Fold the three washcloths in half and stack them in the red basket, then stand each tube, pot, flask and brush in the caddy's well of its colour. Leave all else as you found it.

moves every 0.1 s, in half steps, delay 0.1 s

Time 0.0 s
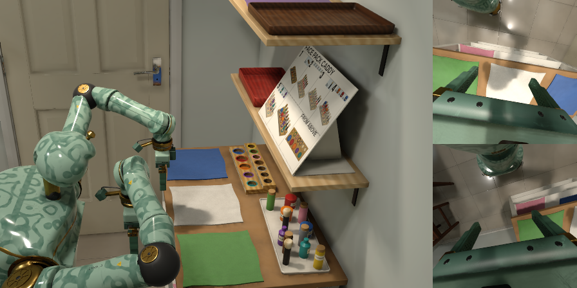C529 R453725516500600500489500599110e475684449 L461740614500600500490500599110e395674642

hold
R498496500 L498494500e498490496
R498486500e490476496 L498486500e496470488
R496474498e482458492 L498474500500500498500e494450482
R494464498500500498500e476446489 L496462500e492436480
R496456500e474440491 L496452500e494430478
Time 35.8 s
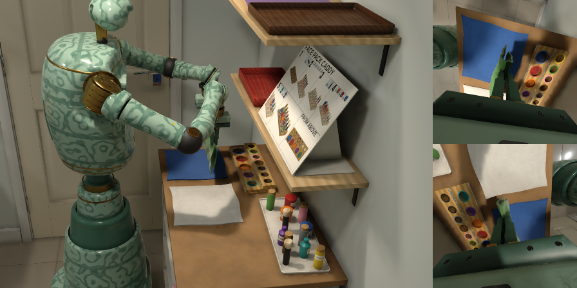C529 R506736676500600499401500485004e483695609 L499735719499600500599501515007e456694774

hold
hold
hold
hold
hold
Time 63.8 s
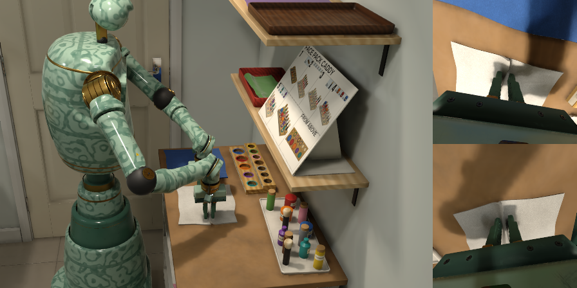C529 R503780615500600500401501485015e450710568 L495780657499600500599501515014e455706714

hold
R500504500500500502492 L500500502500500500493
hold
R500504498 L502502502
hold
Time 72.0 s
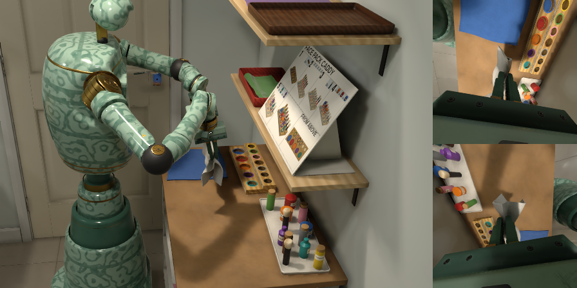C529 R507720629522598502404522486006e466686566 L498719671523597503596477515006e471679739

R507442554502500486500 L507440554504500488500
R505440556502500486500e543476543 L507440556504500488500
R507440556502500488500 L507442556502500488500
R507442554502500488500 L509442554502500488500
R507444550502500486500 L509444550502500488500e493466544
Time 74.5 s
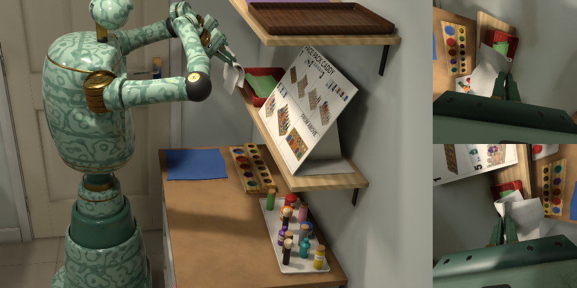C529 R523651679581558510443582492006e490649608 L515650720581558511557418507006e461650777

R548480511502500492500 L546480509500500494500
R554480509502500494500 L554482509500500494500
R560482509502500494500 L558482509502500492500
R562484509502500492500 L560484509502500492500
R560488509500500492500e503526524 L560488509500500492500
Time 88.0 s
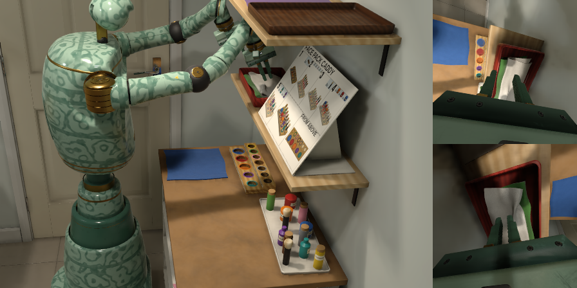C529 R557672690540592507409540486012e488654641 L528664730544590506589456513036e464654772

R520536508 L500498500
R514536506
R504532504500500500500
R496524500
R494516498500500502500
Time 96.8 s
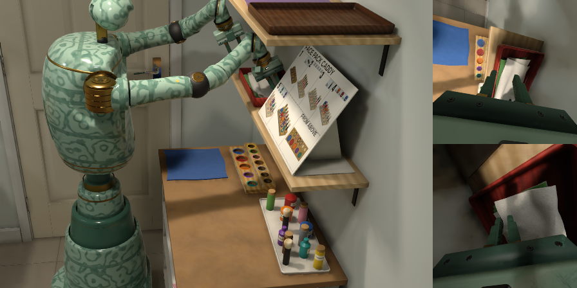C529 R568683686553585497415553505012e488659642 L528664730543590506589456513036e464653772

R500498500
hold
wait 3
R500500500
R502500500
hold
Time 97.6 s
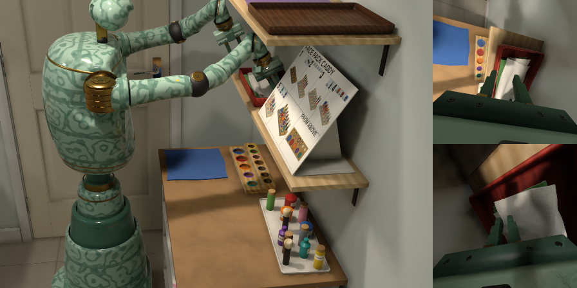C529 R568683686553585497415553505012e488659642 L528664730543590506589456513036e464653772

R500500500
hold
hold
R498486498
R496472498
R494466498
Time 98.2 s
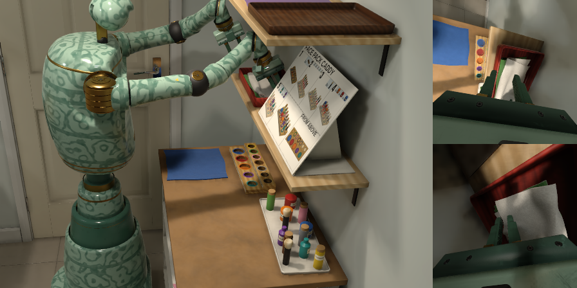C529 R568680686553585497415553505012e488657643 L528664730543590506589456513036e464653772

R490468498500500500504
R484470498500496502500
R474470497500492504505
R462470497500490504500
R452470495500490504504
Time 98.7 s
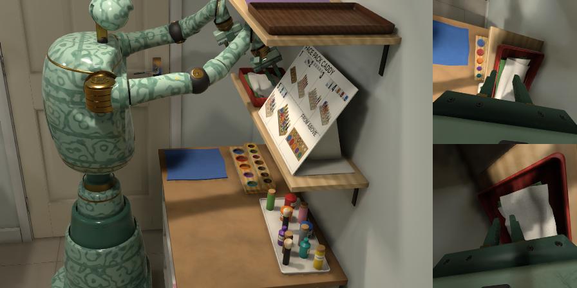C529 R563672686551586499414551501021e488656639 L528664730543590506589456513036e464653772

R442474493500492504500
R436478493500492506505e509508464
R434484493500490506500
R434488493500490506505 L496500500500500500504
R430498495498492508500e505488458 L488504498500498502500
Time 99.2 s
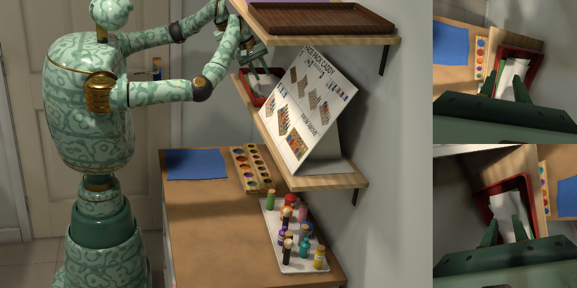C529 R547667684549587504413549494035e491659630 L528664730543590506589456513039e464653772

R426506496498494510506e503476452 L478510498498498504504
R420514496498494510500e503478456 L462518499498500504500
R416520496498494510505e501486460 L446528499500500506504
R414526496498494510500 L438536499500498506500
R418528496500496510506 L436538497498498506505
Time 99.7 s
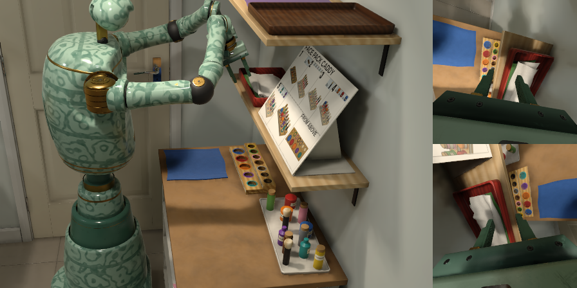C529 R527671684543590505410543488046e491655618 L517670729540591506590459514047e460654779

R428532498500496510500 L440542497
R438534501498494510500 L446542499500500506500
R448538503498496512500 L454546501500500508500e488522520
R456542503498500512500 L462546499498500510500
R462548503498500512500e502526500 L466550499498500512500
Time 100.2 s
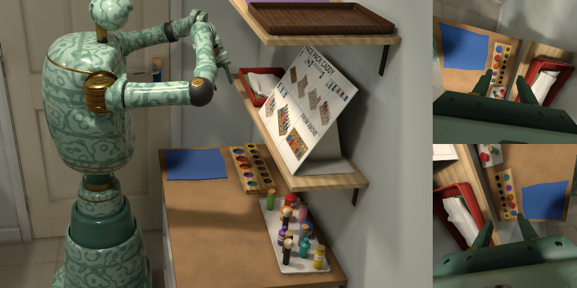C529 R511680684535593505408536486052e491655614 L504682729535593505592464515052e456659786

R466552503498500510500e502534502 L468552501498500512500
R466556505500500510500 L468556499498500510500
R468560507500500510500 L470560501500500510500
R472564507498500510500 L472562501500500510500
R474568505498500510500 L474562499498500510500
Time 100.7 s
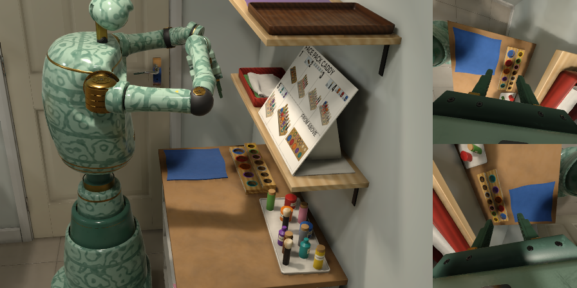C529 R503696685527596504405527485052e491665614 L496697729526596504595473515052e453667789

R476568505500500510500e496556504 L476564501498500510500e488546506
R480568506500500510500e494562506 L478564502498500510500e488550504
R482566506498500510500e492558506 L480564502500500510500e488548502
R484566504498500510500 L482562502500500510500
R488564504500500508500 L486562502498500508500
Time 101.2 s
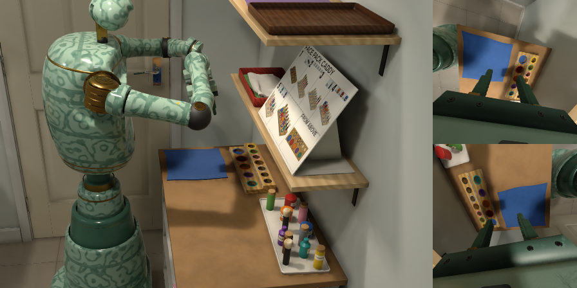C529 R498714687518598503403518485052e489679616 L491714730517598503597482516052e450679790

R490564504500500508500 L488562502498500508500
R490564504500500508500 L488564502500500508500
R490564502498500508500e482554504 L488564502500500508500
R490562502500500508500 L488564500498500508500
R492564502500500506500 L490564500498500508500e480550494
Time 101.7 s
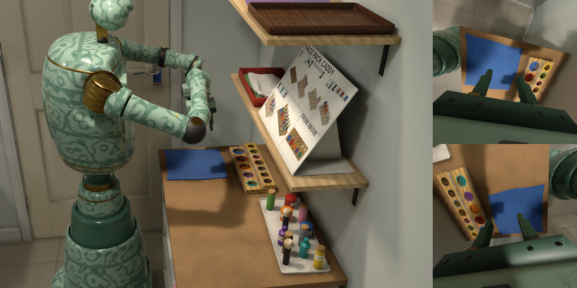C529 R496732688510599502402510485052e485693616 L488731730510599502598490516052e446690790

R494566502500500506500 L490566502498500506500
R494566502498500508500 L490568502500500506500
R494564504498500508500 L492566502500502508500
R494566502500500508500 L494566500498502508500
R496568500500500506500e468546505 L494568502498500506500
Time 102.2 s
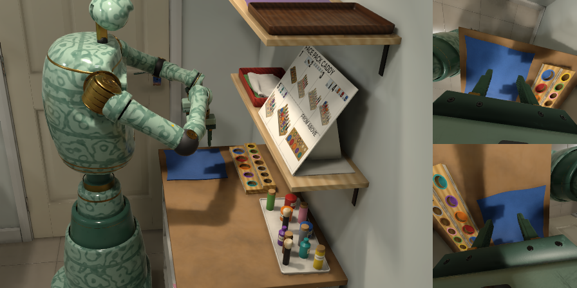C529 R494749688503600500401503484052e479705618 L486749730503600500599497515052e441701787

R496564500500500506500 L494564502500500506500
R496538502 L496540500500500504500
R498512500
L500500500
hold
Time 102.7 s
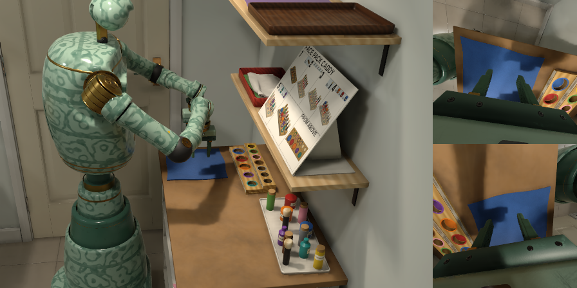C529 R494758688500600500401500484052e475710619 L486758731500600500599500515052e439706785

R500504500 L498504500
R500530502 L498530502
R500558504 L498560504e478536486
R498570504500502500500 L498570504
R498562504 L498562502
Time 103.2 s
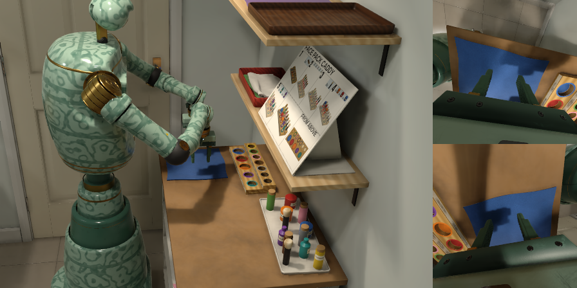C529 R494768689500600500401500485052e471715620 L485768731499600500599501516052e435712783

R498550502 L498550502
R498538500 L498538502
R500526500 L500526502
R500520500500500500500 L500520500
R498514500 L498514498
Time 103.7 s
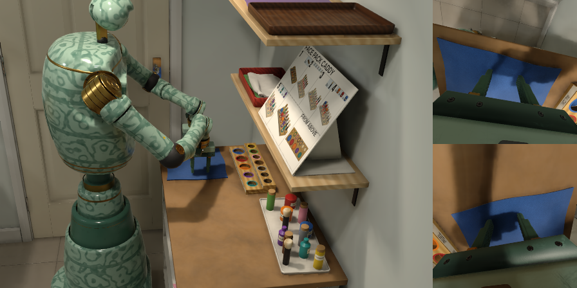C529 R494778689500600500401500485052e468718622 L485778732500600500599500516052e433715780

R498510500 L498510498
R500508500 L500508500
L500506502
R500502500
hold
hold
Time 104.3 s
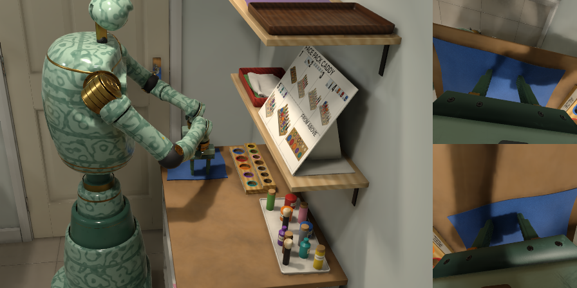C529 R494780689500600500401500485052e468718622 L485779732500600500599500516052e432716780

hold
R500504500
hold
R500504500
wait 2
R500504500500500500491 L500504500500500500490
L500504500500500500490
L500504500500500500490
R500504500 L500504502502500500503
R500504500500500500494 L500504502502500500496
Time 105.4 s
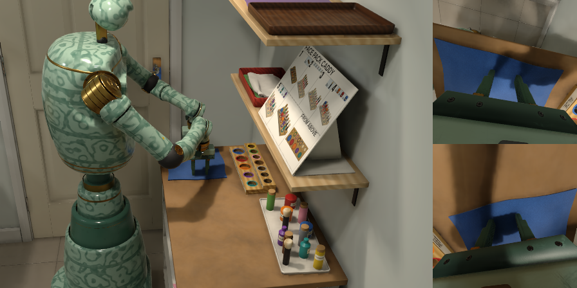C529 R494780689500600500401500485044e468719622 L485779731500600500599500516045e433716780

hold
hold
hold
R500504500500500500493 L498504500500500500490
L498504500500500500490
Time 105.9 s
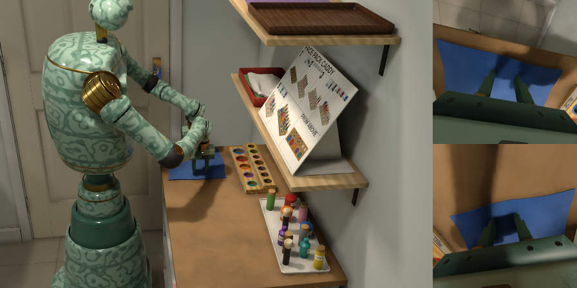C529 R494780689500600500401500485033e468719622 L485779732501600500599499516032e433716780

hold
R500504500500500500493 L498504500500500502496
hold
hold
hold
R500504500500500500493 L500504502500500500490
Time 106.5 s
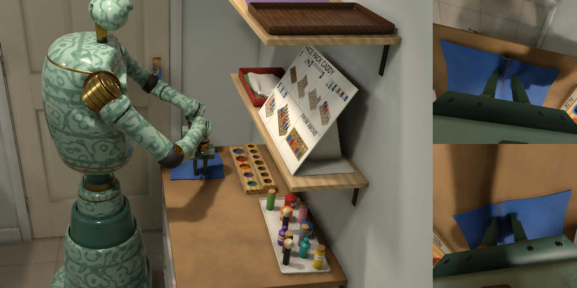C529 R494780689500600500401500485027e468719622 L485779731500600500599500516028e433716780

L500504502500500500490
L498504502500500500503
hold
R500504500500500500490 L498504502500500500490
R500504500500500500490 L500504502500500500490
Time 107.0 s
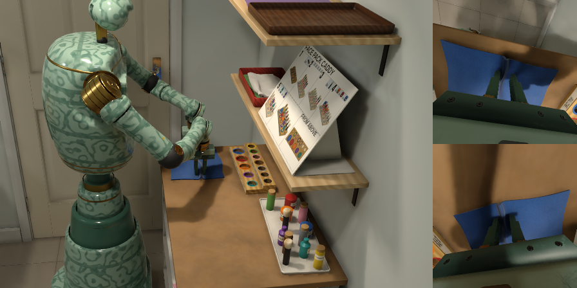C529 R494780689500600500401500485013e467719622 L485780731501600500599499516022e432716780

hold
hold
R498504500500500500495 L500504500500500502495
hold
hold
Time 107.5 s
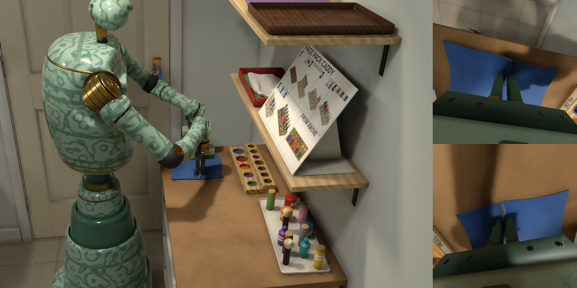C529 R494780689501600500401501485007e467719622 L485780731500600500599500516009e433716780

hold
L498504502500500500495
L498504502500500500495
L500504502
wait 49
R498496498 L500494502
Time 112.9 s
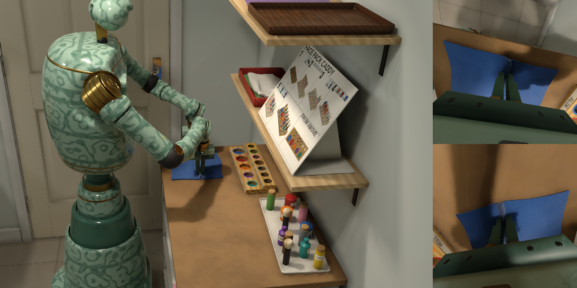C529 R494780689501600500401501485007e467719622 L485779731500600499599500516006e433716780

R498488498 L498486502
R500480500 L500478502
R500476500 L500474500
R500472498 L500472500
R500470498 L498470500
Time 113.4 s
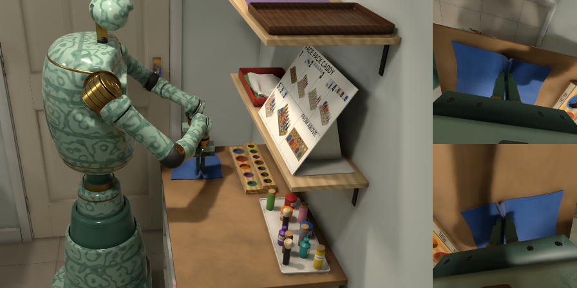C529 R494775689501600501401501485006e469717621 L485774732500600500599500516005e434714782

R500466498 L500466500502500498500
R500460500 L500462500
R500454500500500498500 L500454500500500498500
R500450498500500496500 L502448498500500498500
R502444498 L502444498500500498500
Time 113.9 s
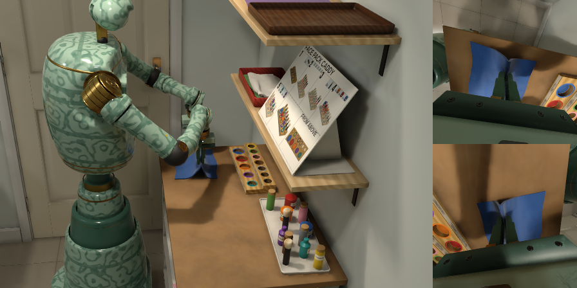C529 R494764689502600501401502485006e473713619 L486763732502600500599498515005e436709785

R502440496498500498500 L502440498500500498500
R502436496498500498500e522472498 L502436498500500498500
R502436498500500498500 L502436498500500498500
R502436498500500498500 L502436498502498498500
R502438498500498496500 L504436498502498496500e520468506
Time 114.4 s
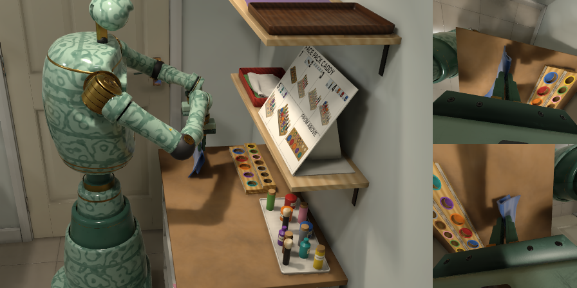C529 R495747688505600501401505485006e479705618 L486746731505600501599495516005e441700788

R506438496500498492500 L506436498502500492500
R508438496500500488500 L508436498502502488500
R510434496502502486500 L510434496502500486500
R512434494502500486500e518458492 L512434494502500486500
R514432492502500486500e518456494 L514432494502500486500
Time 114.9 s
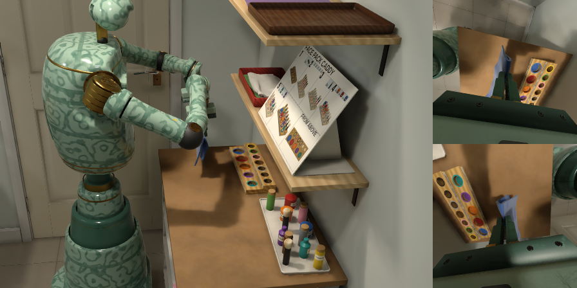C529 R497731688515599503402515485006e485694616 L489729730515599502598485515005e445691790

R514432492502500486500e518452494 L516430494502500486500
R516430492500500486500e518448492 L518430492502500486500
R518430492500500486500 L518430492502500484500
R518430490502500486495 L520430492502500484500
R518432490502500484500 L520430492502500484500
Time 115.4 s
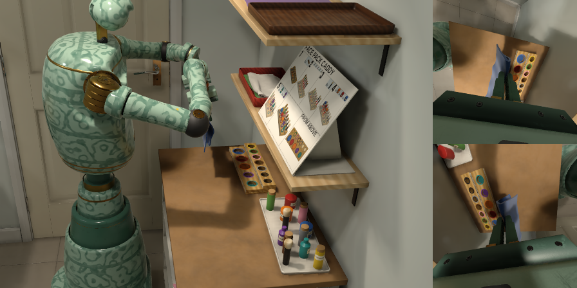C529 R502712686528596505405528486004e489680614 L494711728528596504595471515005e451679790

R520434490502500484500 L520432492502500486500e518460490
R520434492500500486500 L518432492502500486500e516462490
R518436492500500486500 L518436492502500484500
R518438492502500484500e502462496 L518438494504500484500
R516440494502500482500e502468496 L518440494504500484500
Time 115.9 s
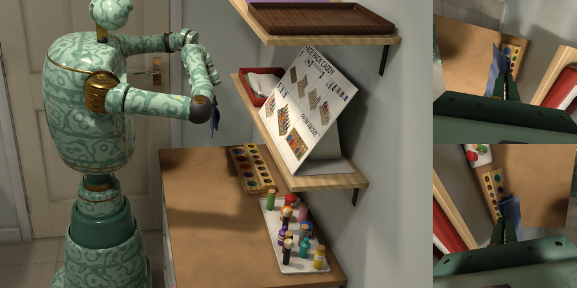C529 R507695684540591506410541486004e491668612 L499694726541591506590459514005e455668787

R516440492502502482500e502464496 L516438494502500482500
R516440492502502482500 L516438494502500482500
R516438494502500482500 L514438494502502482500
R514438492502500482500 L514438494502502482500
R514440492502500482500 L514438494502500482500
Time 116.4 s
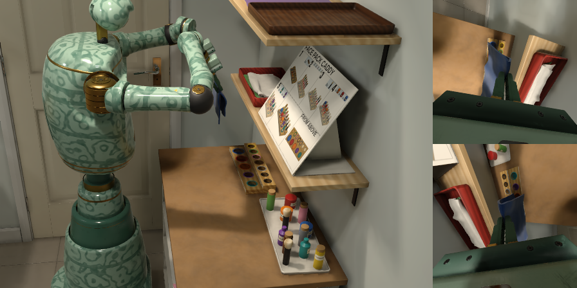C529 R511679682554584508417555488004e491658611 L503678725554584508583445512005e456659785

R514440492502500480500e494456490 L514438494504500482500e506474490
R514442492502502480500 L516440494504500480500
R516444492502502482500 L516442494502500480500
R516446494502500482500 L516444494502500482500
R516446494502500482500 L516448494502500482500
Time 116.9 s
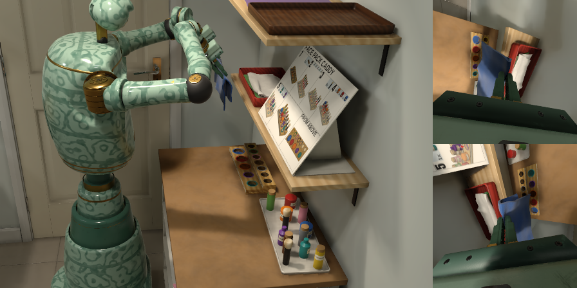C529 R515664680567574510427568490004e490649609 L508663723567574510573432511005e458652782

R518450494502500480500 L518450496504500480500
R518454496502500480500 L518454498504500480500
R520458498502502482500e502504504 L520458498502500482500
R522462500502502482500 L522462500502500482500e502496496
R524468501502500482500 L524468503502500482500
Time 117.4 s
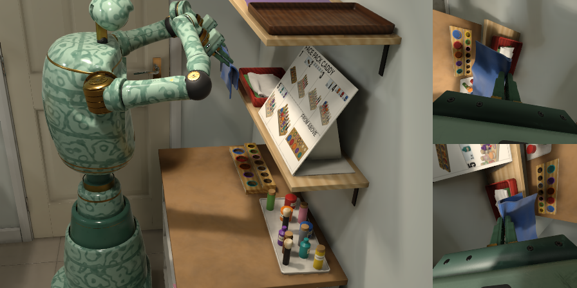C529 R521652680578562511439579492004e490648609 L513651723578562511561421509005e459649780

R530472501502500486500 L528472505502500486500
R536476503502500490500 L536476505502500490500
R548478505502500492500 L546476507502500492500
R556478507502502492500 L554480507502500494500
R560480507500502492500 L560482509500500494500
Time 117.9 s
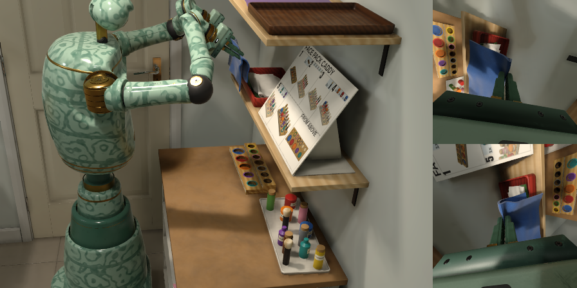C529 R532646681583555511445584493004e491653613 L524645724583555512554416508005e462653776

R562482509500500492500 L562484509500500492500
R560488509502500492500 L560486509502500492500
R558490507502500492500e502522518 L556490509502500492500e512522478
R552494507e502522522 L550494507e513526476
R548498507e502514520 L546498507e510518478
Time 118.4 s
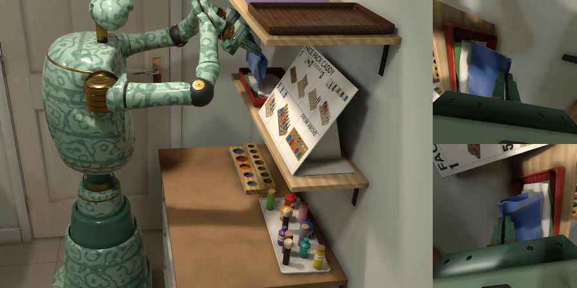C529 R547643683585551512449586493004e491658619 L540642726585551512550414507005e466658770

R546500507 L546500507
R544500507 L544500507
R544502507 L542500509
R542504507 L542502509
R542504507 L542504507
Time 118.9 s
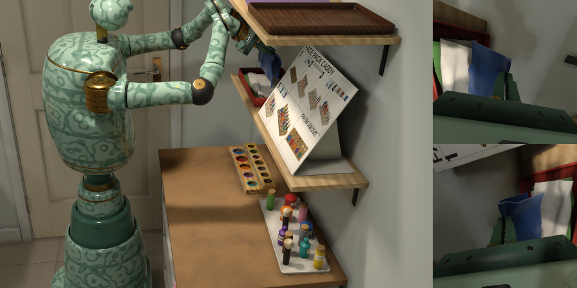C529 R559644685585551511450586493004e491657623 L552643728585551512550414507005e468658765

R542506507 L542504507
R540506507 L540506507
R538508507 L538508507
R538512507 L536512507
R538514507 L536514507
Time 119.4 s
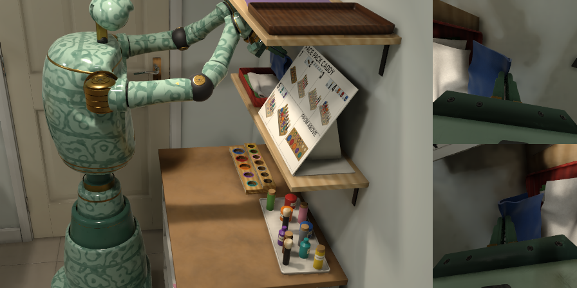C529 R570647687585551511450586493004e491656628 L563645730585551512550414507005e469657761

R536516507 L536516507
R532516507 L532516507
R518512504 L518510504
R506504500 L504504502500500498500
R498498498500500498500 L498498500
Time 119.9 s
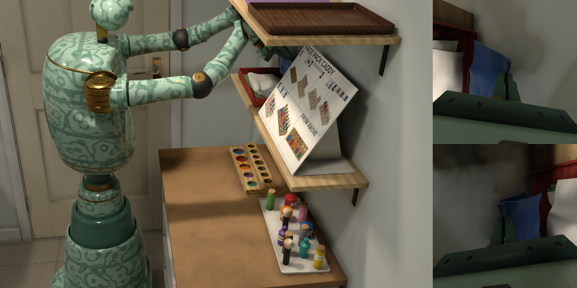C529 R577650688586551512450586493004e490656631 L569649731586550512550414507005e470657758

L498498500
hold
hold
hold
hold
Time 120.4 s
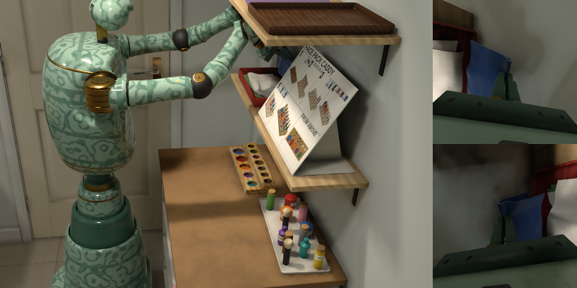C529 R577650688586550512450586493004e490656631 L569649731586550512550413507005e470657758

hold
hold
hold
hold
hold
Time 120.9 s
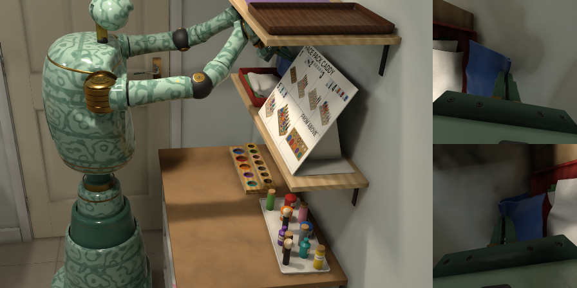C529 R577650688586550512450586493004e490656631 L569649731586550512550413507005e470657758

hold
hold
hold
hold
hold
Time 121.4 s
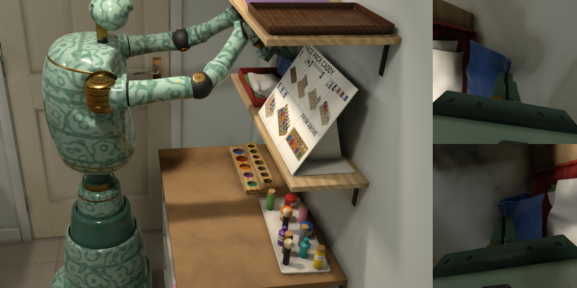C529 R577650688586550512450586493004e490656631 L569649731586550512550413507005e470657758

hold
hold
hold
hold
hold
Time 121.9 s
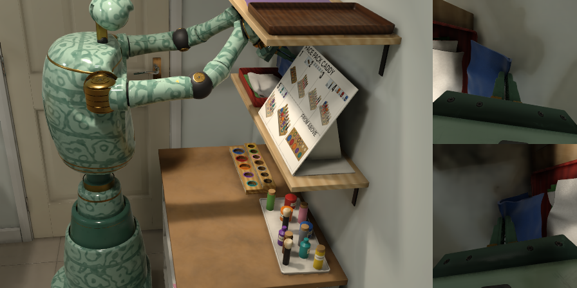C529 R577650688586550512450586493004e490656631 L569649731586550512550413507005e470657758

R498508500500500502500 L498508500500500502500
R498518500 L498518498500500504500
R498522500500500504500 L496522498500500504500
R498520500500500504500 L496520496500500504500
R496518500500500504500 L494518498500500504500
